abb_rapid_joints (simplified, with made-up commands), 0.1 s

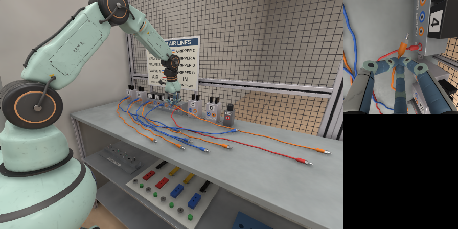R joints 3 33 87 13 38 20, 618 1 102, 28 12 -95, 83 -54 18, 0, tips 0 -13 145, 6 -1 148, -4 1 148. Torso joints 286. Base. Camera -121 -554 366, 74 58 -34, 61 -79 -2
MoveAbsJ [2.9,32.7,86.6,12.9,37.9,19.6], v10, fine, tool0;
g_MoveTo 0.0;
Set_thumb [0.0,-12.9,145.4];
Set_index [5.6,-0.9,148.5];
Set_middle [-4.4,1.3,148.1];
Set_torso [286.3];
Set_base [0.0,0.0,0.0];

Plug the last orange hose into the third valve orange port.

MoveAbsJ [-0.9,31.3,88.5,4.5,36.3,39.7], v400, fine, tool0;
g_MoveTo 10.7;
Set_thumb [0.0,-2.9,140.4];
Set_index [-16.4,-9.9,134.3];
Set_middle [15.5,-8.8,134.1];
